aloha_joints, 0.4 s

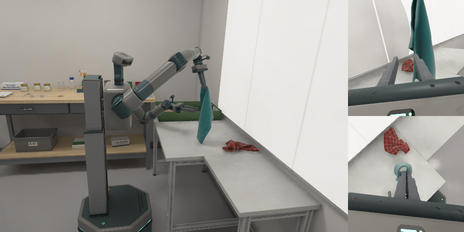R joints 131 1 -108 65 112 -102 109, 658 -17 1202, 23 -31 -92, -80 -60 0, 3. L joints 26 35 -29 133 24 -42 25, 629 86 1002, 78 -62 0, -62 -78 0, 45. Torso joints 611. Base. Camera 79 -1640 1536, 21 93 -31, 98 -20 4
[0.461, 0.607, -0.511, 2.325, 0.423, -0.729, 0.436, 0.36, 2.283, 0.011, -1.891, 1.133, 1.961, -1.777, 1.906, 0.02, 0.611, 0.000, 0.000, 0.000]

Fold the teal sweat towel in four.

[0.463, 0.604, -0.512, 2.323, 0.422, -0.730, 0.436, 0.36, 2.283, 0.014, -1.892, 1.134, 1.960, -1.777, 1.907, 0.00, 0.611, 0.000, 0.000, 0.000]
